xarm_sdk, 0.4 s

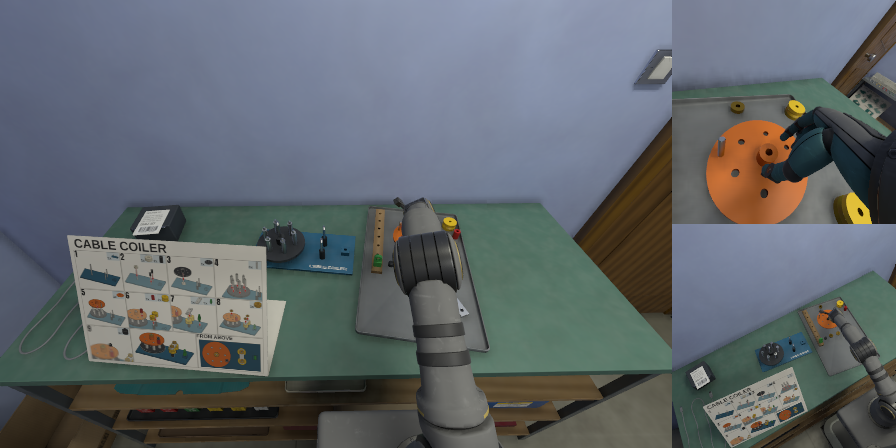R 668 -124 52, 31 15 -94, 43 -91 0, 26, tips 13 12 105, 13 66 106, 5 36 62. Base. Camera 23 157 675, 74 -1 -68, -2 -100 0
arm.set_servo_cartesian([667.7, -123.7, 51.9, -180.0, -20.1, 25.1])
arm.set_gripper_position(277)
arm.move_thumb(12.9, 12.2, 104.9)
arm.move_index(13.0, 65.7, 105.6)
arm.move_middle(5.3, 36.4, 62.4)
base.move(0.0, 0.0, 0.0)

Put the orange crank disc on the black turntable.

arm.set_servo_cartesian([676.0, -122.9, 26.5, -180.0, -20.2, 25.2])
arm.set_gripper_position(279)
arm.move_thumb(13.0, 12.2, 104.9)
arm.move_middle(5.3, 36.5, 61.6)
base.move(0.2, 0.1, 0.0)
